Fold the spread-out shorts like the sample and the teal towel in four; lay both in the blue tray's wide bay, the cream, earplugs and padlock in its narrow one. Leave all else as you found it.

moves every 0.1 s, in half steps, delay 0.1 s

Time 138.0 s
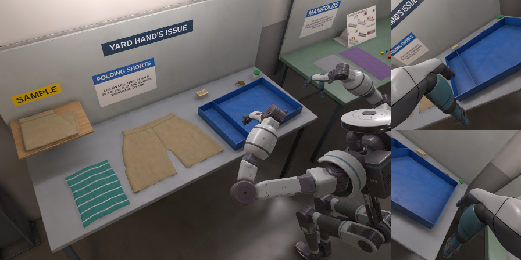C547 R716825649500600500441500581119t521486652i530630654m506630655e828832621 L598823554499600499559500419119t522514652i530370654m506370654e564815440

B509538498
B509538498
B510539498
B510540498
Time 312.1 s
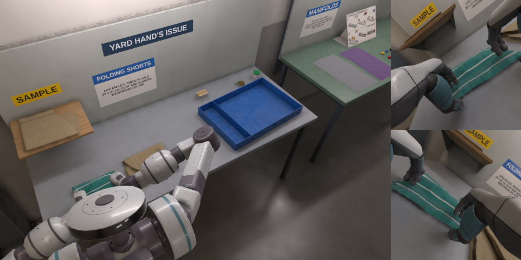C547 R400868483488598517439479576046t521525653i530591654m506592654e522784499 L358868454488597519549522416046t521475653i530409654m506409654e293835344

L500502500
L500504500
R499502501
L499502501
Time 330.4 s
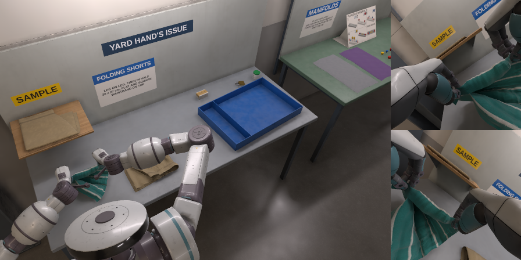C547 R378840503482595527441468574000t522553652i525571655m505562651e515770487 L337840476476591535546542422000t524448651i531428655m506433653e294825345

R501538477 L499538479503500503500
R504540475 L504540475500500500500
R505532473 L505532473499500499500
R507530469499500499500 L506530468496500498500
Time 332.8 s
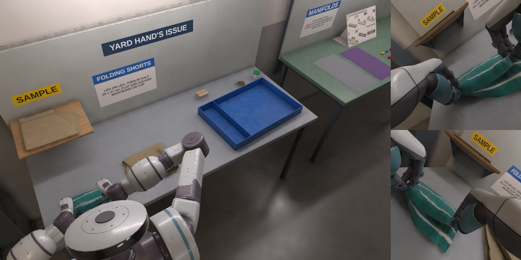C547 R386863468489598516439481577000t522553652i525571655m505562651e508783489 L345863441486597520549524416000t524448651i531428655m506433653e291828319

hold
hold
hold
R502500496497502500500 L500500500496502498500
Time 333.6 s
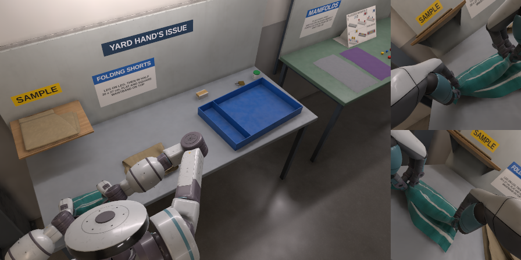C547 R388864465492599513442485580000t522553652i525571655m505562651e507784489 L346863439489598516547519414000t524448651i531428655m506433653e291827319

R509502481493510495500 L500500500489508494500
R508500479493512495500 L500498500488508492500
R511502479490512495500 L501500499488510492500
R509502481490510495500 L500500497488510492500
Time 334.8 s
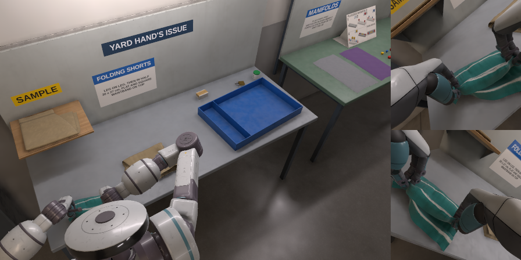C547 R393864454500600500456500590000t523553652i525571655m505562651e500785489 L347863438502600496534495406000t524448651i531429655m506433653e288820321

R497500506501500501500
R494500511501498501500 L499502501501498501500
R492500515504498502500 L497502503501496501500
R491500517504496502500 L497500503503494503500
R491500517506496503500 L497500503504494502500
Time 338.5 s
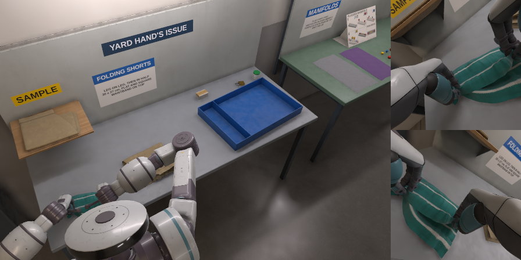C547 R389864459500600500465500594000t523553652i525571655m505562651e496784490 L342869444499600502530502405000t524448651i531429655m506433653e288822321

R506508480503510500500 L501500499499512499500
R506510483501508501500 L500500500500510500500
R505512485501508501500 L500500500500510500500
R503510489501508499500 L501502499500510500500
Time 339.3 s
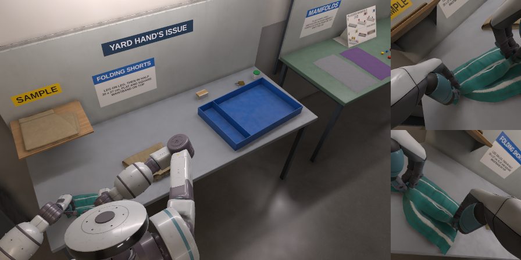C547 R390867454500600503474497597000t523553652i525571655m505562651e490789490 L342869444499600502518502402000t524448651i531429655m506434653e288820318

hold
R500504500 L500502500
R500512500 L500506500
R500518500 L500510500
R500518500 L500512500
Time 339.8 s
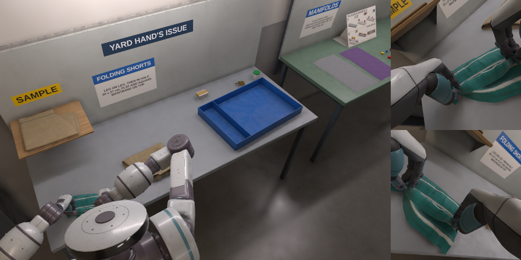C547 R390868454500600503474497597000t523553652i525571655m505562651e489789489 L343869444499600502518502402000t524448651i531429655m506434653e288820318

R500514500 L500510500
R501510499
R500504500
L499502501
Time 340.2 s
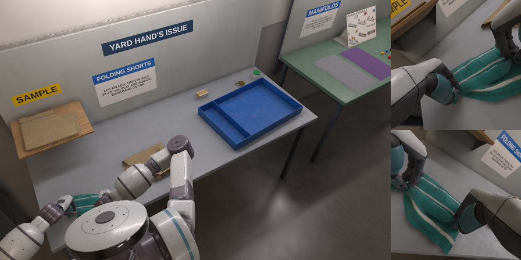C547 R390871454500600503474497597000t523553652i525571655m505562651e489791489 L343871444499600502518502402000t524448651i531429655m506434653e288821318

R500500500t502526488i504476490m501496498 L499502499t501476489i498522491m500506497
R502500496t501513494i504485494m501502500 L499500496t499488495i498513495m500502499
R502498493t499498500i503495498m501507502 L500502492t497504500i499502498m500495501
R502500490t497489501i502503499m500512503 L500502492t497511502i499497500m500491502
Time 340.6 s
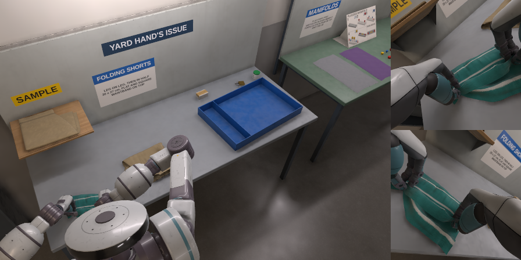C547 R390870454500600503474497597000t524553652i528571655m506562652e489791489 L343870444499600502518502402000t524448651i530429655m506434653e288821318

R500500492t496492501i502499499m500508503 L502502490i500498500m500493502
R502500493t497489501i502504500m500507501 L502502493t499512502i500494501m500493501
R502498493t499496500i501502500m500502500 L502502493t500505500i500497500m500497500
R503500492t500495500i500506500m500505500 L502502493t500505500i500494500m500495500
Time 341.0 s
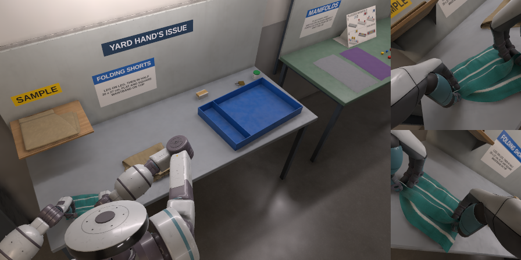C547 R391870452500600503474497597009t521543653i530572654m506573655e489791489 L343871442499600502518502402012t521459653i530426655m506425655e288821316

R502500490t501499500i499503500m500502500 L502502490t501500500i500498500m500499500
R502500490t501496500i499505500m500505500 L500504492t500503500i500496500m500496500
R502500490t500498500m500503500 L500504492m500498500
R503500492t500494500i500505500m500506500 L500504492t500507500i500494500m500494500
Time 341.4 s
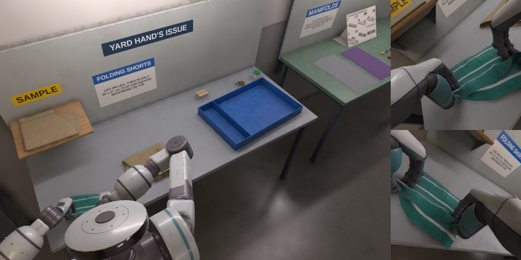C547 R391870450500600503474497597017t521539653i530577654m506577654e488792489 L343871441499600502518502402020t522462653i530422655m506421654e288820315

R502500493t500497500i500502500m500502500 L502504490t500505500i500497500m500497500
R502500493t500495500i500505500m500505500 L502504490t500508500i500494500m500494500
R500500492t500498500i500502500m500502500 L502504490i500497500m500497500
R503500492t500495500i500505500m500505500 L500504492t500510501i500493500m500493500
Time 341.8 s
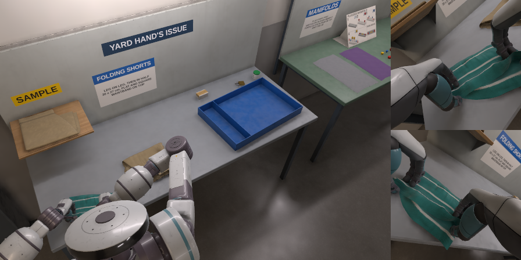C547 R392870449500600503474497597027t521534653i529581654m506582654e487792489 L344871439499600502518502402029t521466653i530416655m506416654e288820313

R502500493t500492500i500507500m500507500 L502502493t500513501i500491500m500491500
Rt500490500i500510500m500510500 Lt500517501i500487500m500487500
Rt500491500i500509500m500509500 L501504499t500516500i500493500m500491500
Li500498500m500498500
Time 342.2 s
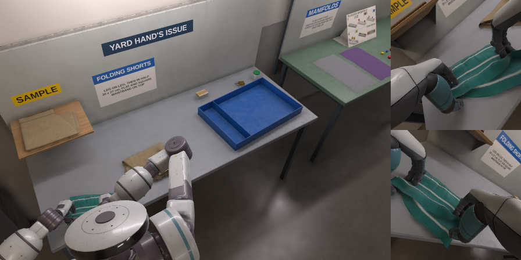C547 R392870447500600503474497597042t521527653i530589654m506590654e487792489 L344871438499600502518502402050t521477653i530406655m506406654e287820312

Li500502500m500502500
hold
Lt500501500m500502500
Rt500499500 L500502500500500500500t500499500i500501500m500501500
R500502503493500498500 L499502501493500498500t500489500i500506500m500502500
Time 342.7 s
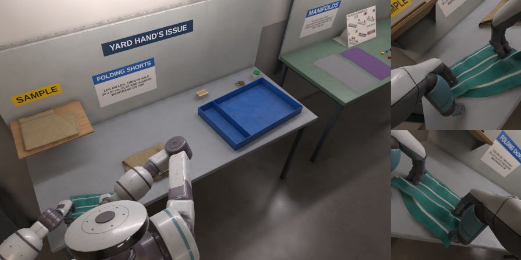C547 R392870447500600503474497597053t521522653i530595654m506595654e487792489 L344871438499600502518502402061t521486653i530404655m506404654e287820313

R498502504486500497500 L498500504487500498500t501479498i500511498m500505499
R498502507482502495500 L498498507483500496500t501474496i500515497m500507498
R498502504483500496500 L501498504483502496500t500503500i500495500m500497500
R500502503487500498500i500501500 L500500503t499512502i500488502m500494502
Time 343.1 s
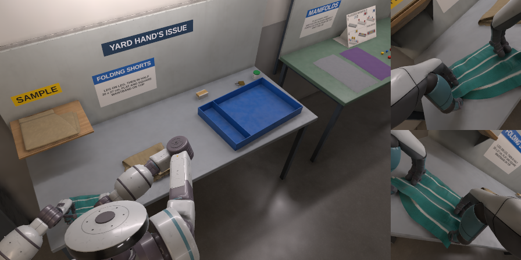C547 R392870448502600495474505597054t521521653i530595654m506595654e489792489 L344871438501600495518495402035t522468651i530415653m506409653e287820316

R501504499494500500500 L500502500496500498500m500492502
Rm500502501 Li500491501m500495502
R500504497 L499506499m500496501
R499504496i501501501 L499504496
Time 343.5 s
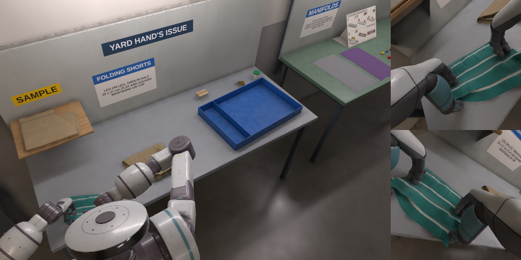C547 R392870447502600491475509596054t521521653i530595654m506595654e491792489 L344870438502600491518491402054t521479653i530405655m506404654e287819318

R500504492 L500504492
R500504489 L502504490
R502504487i500499500 L502502490m500500501
R502504487 L500502489i500501500
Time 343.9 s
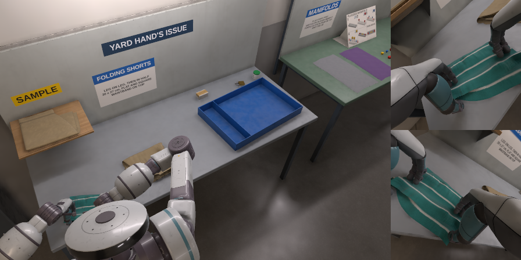C547 R392870446502600491475509596055t521521653i530597655m506596655e490792489 L344870437502600491518491402058t521480653i530401655m506401655e287819317

R503502489 L500504489i500502500m500502501
R502502490 L500504489i500503500m500502500
R500502489 L500502489m500502500
R500502489 L500502489i500502500
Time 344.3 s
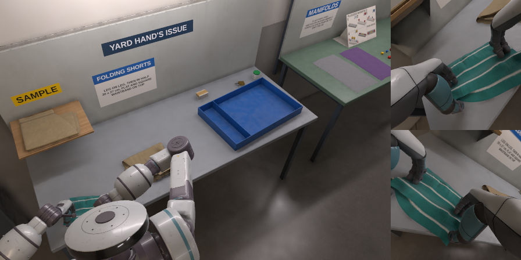C547 R392870444502600491475510596055t521521653i530596655m506596655e489792489 L344870434502600491518491402056t521480653i530403655m506403655e287818316

R500502489 L500502489m500501500
R502502490i500499499 L500500492
R500502489 L500500492
R500502489 L502502490
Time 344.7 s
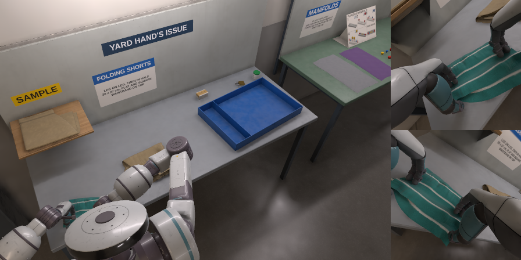C547 R392870442502600491475510596055t521521653i530595655m506596655e488793489 L344870432502600491518490402055t521480653i530404655m506404655e287818314

R500502489m500499500 L502502490
R502502493
Ri500501501
hold
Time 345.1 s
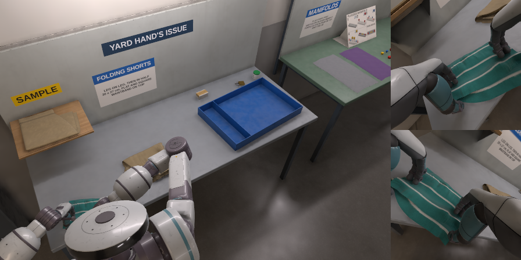C547 R393870440502600491475510596054t521521653i530595654m506596655e487793489 L345870431502600491518490402055t521480653i530404655m506404655e287818312

hold
R498502504m499500500 L499502501
R497502508 L495502507m500500499
R494502514 L494502514
R492502518m500501500 L492502518
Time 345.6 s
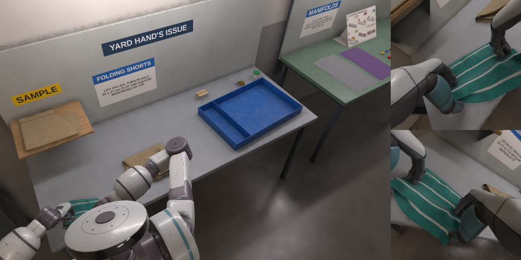C547 R392870441502600490475510596054t521521653i530595655m505595654e487793489 L344870431502600490518490402054t521480653i530405655m506405654e287818312

R489504521 L491502519
R491504522i499501499 L491504522
R491504522 L489504524m500499501
R489504524 L488504525
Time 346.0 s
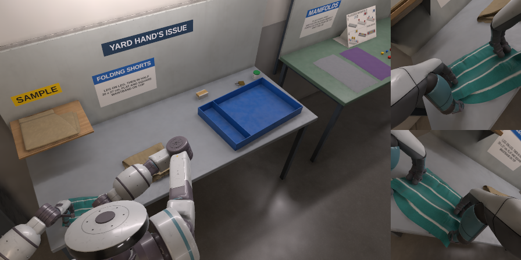C547 R391870445502600491475510596054t521521653i530595654m505595654e488793489 L343870435502600490518490402054t521480653i530406655m506405654e287818315

R489504526i500502500m501502501 L488504525
R488504528 L489504526i500498500
R488504528 L489506526
R488506528i501501501 L489506526m500498501
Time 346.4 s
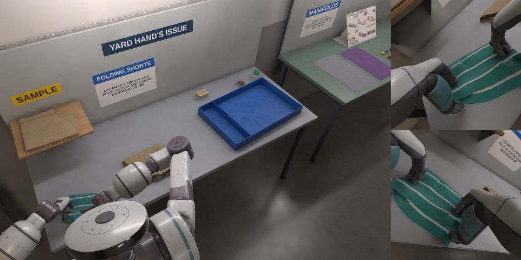C547 R388870450502600491475510596054t521521653i529596654m506595654e489792489 L340870440502600491518490402054t521480653i530405655m506405654e287819319

R489506526m500503501 L488506525
R490506525 L489506524
R489506524 L489506524
R491506522m500503501 L491506522m500497501
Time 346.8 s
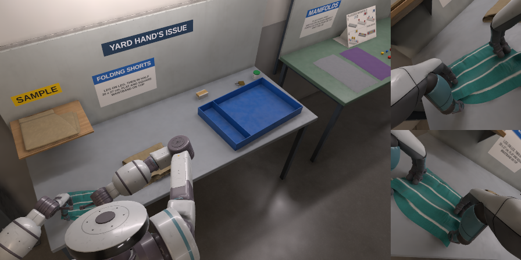C547 R386870455502600491475510596054t521521653i530595655m506595654e490791489 L338870445502600491518491402054t521480653i530405655m506406654e288820322

R492506521 L491506519
R494506520 L491506517
R495506513i500502500 L494506511
Lm500497501
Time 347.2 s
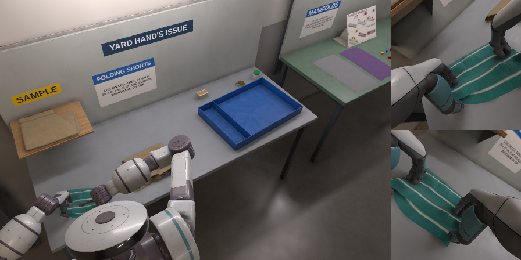C547 R385870459502600491475509596054t521521653i530595655m506595654e490791489 L336870449502600491518491402054t521480653i530404655m506405654e288821325

hold
Lm500496501
hold
R499504501t500498500i500504500m499505501
R496504498503502500500t500497500i499505500m499507501
R492502494507506502500t501498500
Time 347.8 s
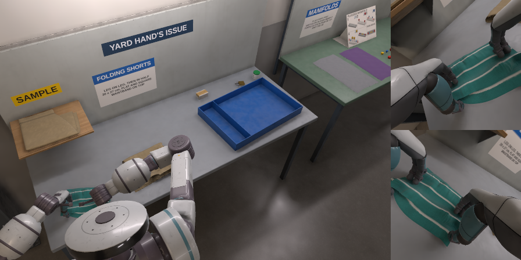C547 R384870459502600491475509596056t521520653i530597654m506597654e490791489 L336870449502600491518491402055t521480653i530404655m506404654e288821325

R491500490510508502500t501496500i500505500m500508501
R491498490510508502500t500498500i501500500m500505501
R491498490510506502500t500495500i501502500m501506500
R492498491510506502500t500496500m501501499 L500506500
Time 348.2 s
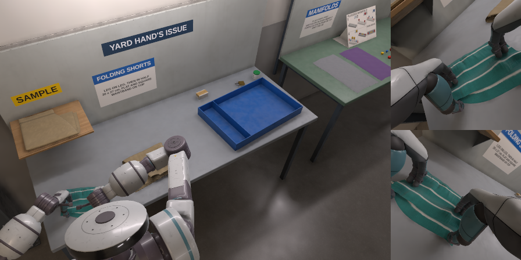C547 R383869457500600498480503598066t521517653i530601654m505605656e485792489 L336870449502600491518491402055t521480653i530404655m506404654e288821326

R495500491513506502500i500502500m500499499
R499504496513506502500m500497499
R502508496513506502500m500498500e473496497 Li501500500
R503508497511506500500e472488499
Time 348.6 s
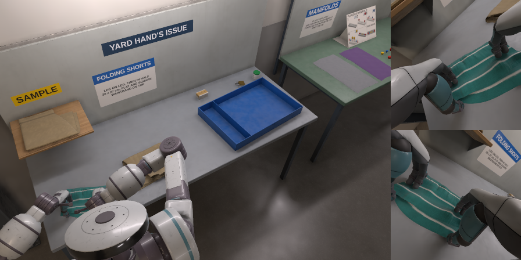C547 R382870456499600506484494599070t521513653i530603654m506604654e480793489 L336870449502600491518491402055t521480653i530404655m506404654e288821326

R501504499508504500500e477488499 Lm499498502
R500504500 Lm499498501
Li499500500
hold
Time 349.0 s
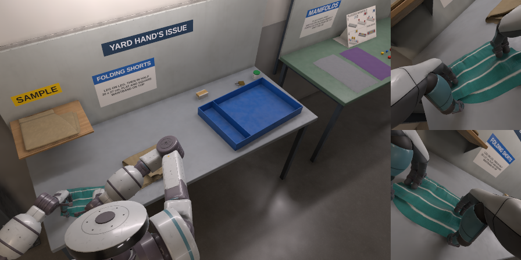C547 R382870456499599510486490599070t521513653i530603654m506604655e476791489 L336870449502600491518491402055t521480653i531404655m505404655e288821326

Lm500499501
Rt500499501
hold
R499502501503500500500
R500504500
R500504497t500507500i500495500m500498500 Lm500499500
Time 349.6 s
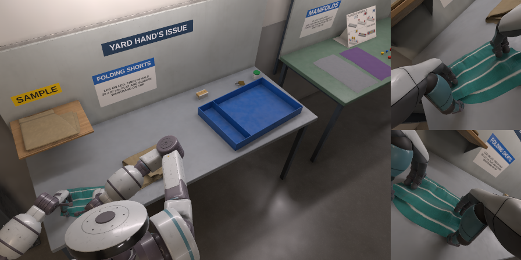C547 R382870456498599510486490598070t521513654i530603654m506604655e476791489 L336870450502600491518491402055t521480653i530404655m505404655e288821326

R500504494t501516498i499490499m500495499
R500504494t502527496i499483498m500491498
R500504494t502526495i500483498m500489498 Lm501499500
R500502494t502522495i500483498m500487499
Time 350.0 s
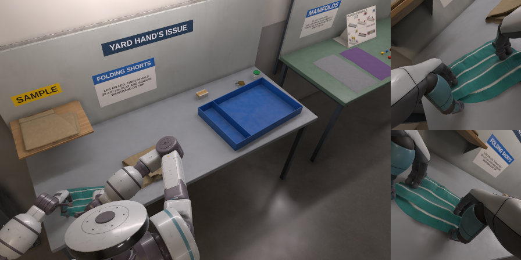C547 R382870455499599511486489598041t522532651i529590653m506597653e475791488 L336870450502600491518491402055t521480653i530404655m506404654e288821326

R500502492i500488498m500489499
R502502493t500503500i500494499m500492500 Lm500499501
R500504494t499497502i500500501m500497501 Li500501500
R500504494t498489504i500506502m500501501
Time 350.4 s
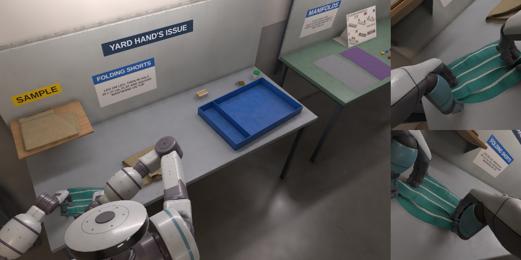C547 R382870454499599511486489598013t524547648i530576651m506584652e475792488 L336870449502600491518491402055t521480653i530404655m506404654e288821326

R500504494t498485504i500509502m500503501
R500504494t498485503i500509502m500503501
R500504494t499491502i500503501m500499501
R502506493t500496502i500502501m500501501
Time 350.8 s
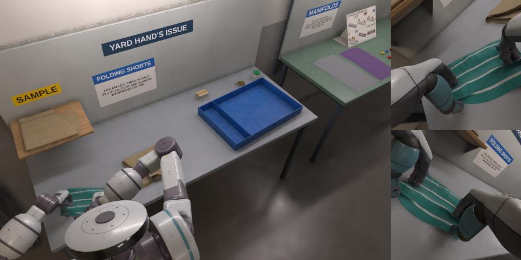C547 R382870453498599511486489598030t522536652i530586654m506587654e474792488 L336870449502600491518491402054t521480653i530405655m506404655e288821326

Rt500503501i500498500m500499500
R502508496t501508499i500495499m500498499 Lm499499501
Rt501508499i500493499m500497499
Rt500504499i500496499
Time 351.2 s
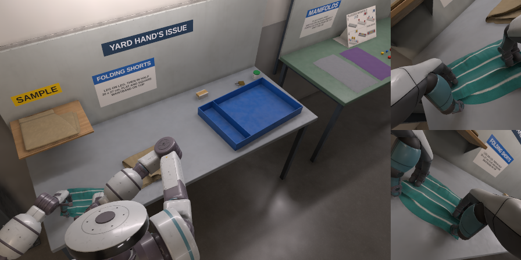C547 R383871451498599511486489598023t522541652i530583654m506585654e474792488 L336870449502600491518491402054t521480653i530405655m506404655e288821326

Rt500499500i500499500
Rt499496501i500501500
R499502501t499495502i500502501m500500501
R499496501t499495502i500502501m500501501e496486501 Lm500499500
R500490500i500502501e490472501
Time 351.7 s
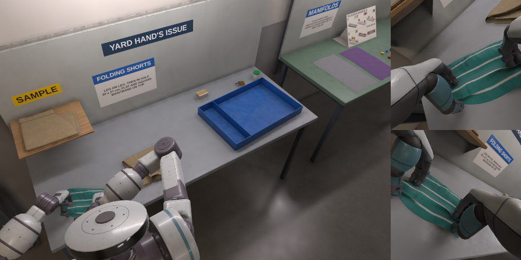C547 R383871452498599511486489598020t522542652i530582654m506584654e473793488 L336870450502600491518491402054t521480653i530405655m505404655e288821326

R500482500t500495501i500502500e491462502
R499476501499500499500t500495500i500501500m500499500e496460504 Li500499500
R497472508493500498500t500491500i500503500m500502500e504466502
R497474511490500498500t500496500i501500500m500499500 Lm501499501
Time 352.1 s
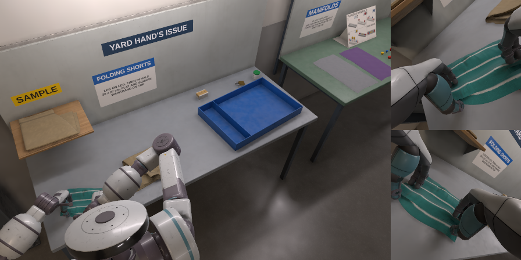C547 R383867452499599510486490598028t521536653i530584654m506584654e472786488 L336870449502600491518491402054t521480653i530405655m505404654e288821326

R495476515490500498500t500494500i500503500m500503500
R497480514492500500500t500493500i500506500m500505500
R495488510t500492500i500507500m500507500
Ri500505500 Lm500499501
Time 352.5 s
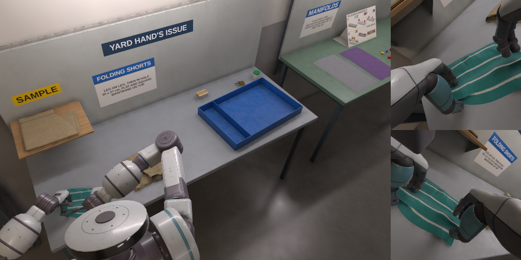C547 R382862454500600504486496599040t521528653i530588655m506588655e475782489 L336870450502600491518491402055t521480653i530405655m506404654e288821326

hold
R500502500
hold
hold
R496504504497498506500t500502500i500498500m500498500
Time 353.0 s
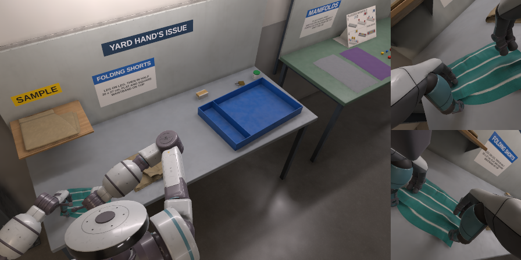C547 R382862454499600504486496599047t521524653i530592655m506592655e476782489 L336870450502600491518491402055t521480653i530404655m506405655e288821326

R490508507497494511500t501503500m500499500 Lm499499501
R488512511497492514500t501507499i500496499m500498499
R490512509497492514500t500502500i500498500m500497500 Lm499499500
R488512508495494515500t500503500i500496500m500495500
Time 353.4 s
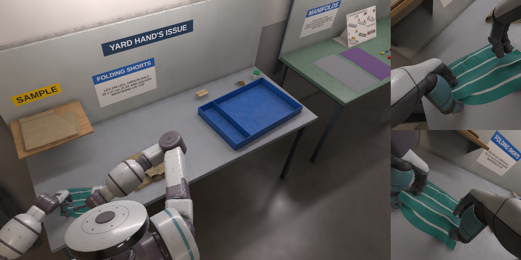C547 R380864455493600502482497598040t522528653i530589654m506590654e480783490 L336870450502600491518491402054t521480653i530404655m505405655e288821326

R488512508496494517500
R491514505t500503500i500496500m500496500
R497518503t500503500i500497500m500497500 Lm500499501
R499520501t500499500i500501500m499500500
